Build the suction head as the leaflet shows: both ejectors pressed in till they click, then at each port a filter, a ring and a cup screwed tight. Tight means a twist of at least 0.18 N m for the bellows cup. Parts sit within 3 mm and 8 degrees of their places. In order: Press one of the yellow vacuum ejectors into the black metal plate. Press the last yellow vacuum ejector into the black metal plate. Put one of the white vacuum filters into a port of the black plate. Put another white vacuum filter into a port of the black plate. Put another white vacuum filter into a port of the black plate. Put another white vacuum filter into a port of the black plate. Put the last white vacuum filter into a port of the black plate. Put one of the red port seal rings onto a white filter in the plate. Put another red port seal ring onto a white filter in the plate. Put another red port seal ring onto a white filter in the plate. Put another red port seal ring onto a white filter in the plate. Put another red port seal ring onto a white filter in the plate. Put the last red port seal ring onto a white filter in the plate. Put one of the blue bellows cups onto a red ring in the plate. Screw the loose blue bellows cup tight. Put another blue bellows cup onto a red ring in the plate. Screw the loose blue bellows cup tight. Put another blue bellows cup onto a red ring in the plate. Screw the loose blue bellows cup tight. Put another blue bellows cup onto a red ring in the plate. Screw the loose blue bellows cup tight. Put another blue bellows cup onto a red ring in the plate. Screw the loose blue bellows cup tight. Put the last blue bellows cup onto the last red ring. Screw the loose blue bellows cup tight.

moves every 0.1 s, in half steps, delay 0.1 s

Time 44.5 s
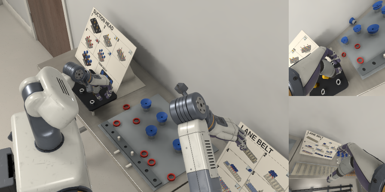C545 R543733433500600500596500529096t515488623i521606624m504606625r487607622l472604602e528728355 L443831576501600503412502452016t515469624i523438625m506437625r490460566l478461559e370812508

L547520393498532500500e496510462
L547526393498534500500e496508464
L545536402498532502500e496506468
L541550408498532502500e498506468
L532560426496528500500
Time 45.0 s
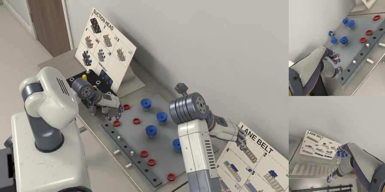C545 R543733432500600500596500529096t515488623i521606624m504606625r487607622l472604602e528728355 L454838552500600502403501476016t515469624i523438625m506437625r490460566l478461559e369814501

L520560453498520500500
L509546480498512500500
L504524494
hold
hold
